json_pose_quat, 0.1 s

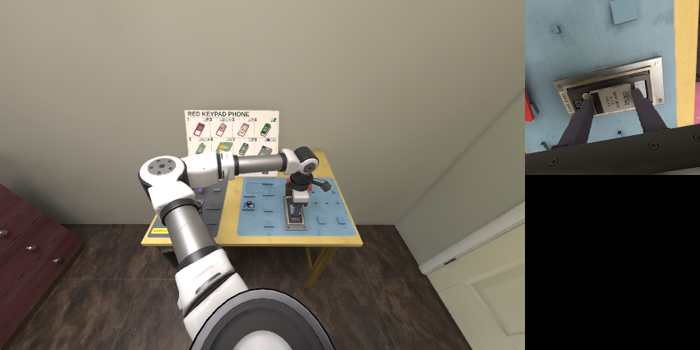R 658 -124 43, 1 0 -100, -100 1 -1, 52. Base. Head 0 43. Camera 253 0 585, 73 0 -68, 0 -100 0
{"arm": {"position": [0.658, -0.124, 0.043], "rotation": [0.001, -0.705, 0.710, -0.004], "gripper": 0.052}, "base": [0.000, 0.000, 0.000], "head": [0.000, 0.751]}

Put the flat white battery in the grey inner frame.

{"arm": {"position": [0.657, -0.123, 0.040], "gripper": 0.050}}
